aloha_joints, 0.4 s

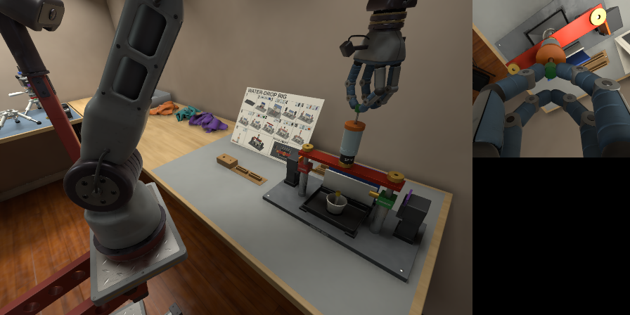R joints 21 27 73 0 80 -94, 867 -217 1121, 1 0 -100, 29 96 0, 9, tips 18 -13 146, 18 12 146, -18 4 146, -18 -6 146. Torso joints 353. Base. Camera 355 -488 1291, 42 75 -52, 85 -52 -6
[0.367, 0.468, 1.266, 0.003, 1.401, -1.644, 0.07, 0.018, -0.013, 0.146, 0.018, 0.012, 0.146, -0.018, 0.004, 0.146, -0.018, -0.006, 0.146, 0.353, 0.000, 0.000, 0.000]

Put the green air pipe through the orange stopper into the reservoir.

[0.368, 0.471, 1.290, 0.003, 1.374, -1.644, 0.00, 0.018, 0.007, 0.134, 0.018, -0.020, 0.128, -0.018, -0.026, 0.126, -0.018, 0.023, 0.126, 0.353, 0.000, 0.000, 0.000]
